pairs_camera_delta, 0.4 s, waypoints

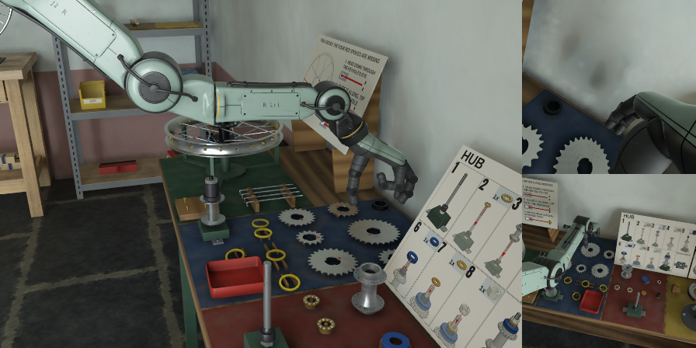R 260 49 1159, 2 93 38, 99 -8 14, 88, tips 20 3 148, 31 109 150, 8 110 150, -14 49 80. Base. Camera 586, -1 -92 -38

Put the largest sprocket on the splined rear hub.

position x=+0 y=+20 z=+8 thumb thumb_x=+0 thumb_y=+0 thumb_z=+0 index index_x=+0 index_y=+0 index_z=+0 middle middle_x=+0 middle_y=+0 middle_z=+0 ring ring_x=+0 ring_y=+0 ring_z=+1 | base forward=+0 left=+0 turn_left=+0.0
